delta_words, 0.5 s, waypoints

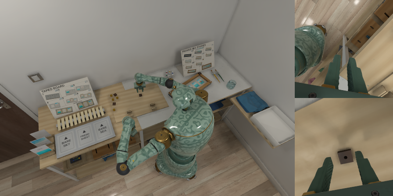R -89 1318 1021, 0 100 0, 98 0 18, 41. L -145 1236 516, 0 100 0, -75 0 66, 14. Base. Camera 1382, -1 82 58, 100 1 0

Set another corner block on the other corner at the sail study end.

R right 2 down 39 near 18 L right 0 B500500500
